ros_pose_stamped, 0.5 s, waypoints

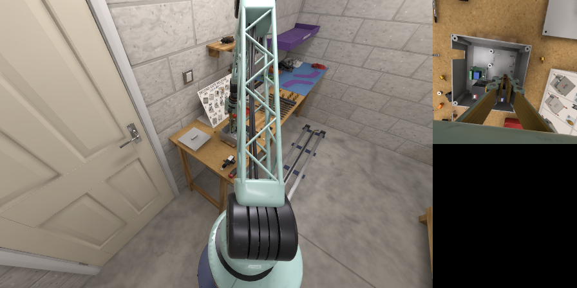R 501 -617 874, 0 0 -100, 100 0 0, 7. Base. Head -51 47. Camera 31 148 1652, 43 -53 -73, -77 -63 0
pose: {position: {x: 0.5008, y: -0.6172, z: 0.8738}, orientation: {x: 0.706, y: 0.708, z: 0.001, w: 0.001}}
gripper: {position: 0.0072}
base: {forward: 0.0000, left: 0.0000, turn_left: 0.000}
head: {pan: -0.883, tilt: 0.820}

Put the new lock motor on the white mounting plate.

pose: {position: {x: 0.5008, y: -0.6173, z: 0.8860}, orientation: {x: 0.707, y: 0.707, z: 0.001, w: 0.001}}
gripper: {position: 0.0170}
base: {forward: 0.0000, left: 0.0001, turn_left: 0.000}
